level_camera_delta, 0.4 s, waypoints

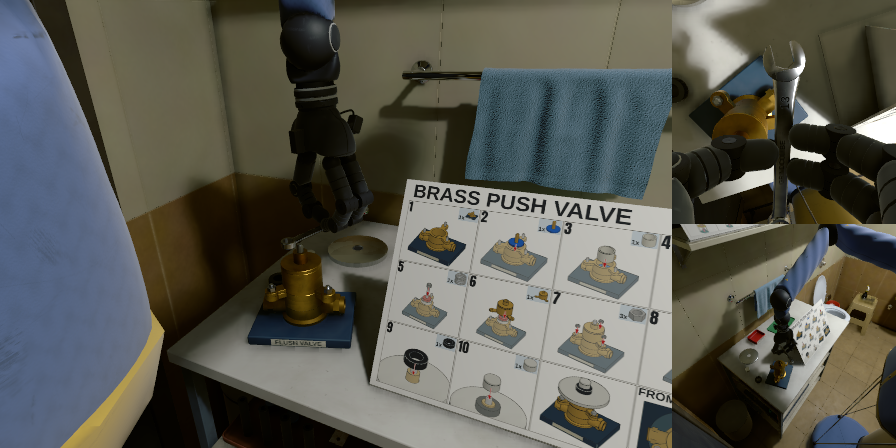R -22 281 612, 5 100 -5, 67 -7 -74, 6, tips 0 -16 159, 15 13 160, -15 13 160. Camera 1276, -2 42 91, 100 4 0

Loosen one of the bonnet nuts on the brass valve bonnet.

R492552437497471499494t500504498i500497498m500497498
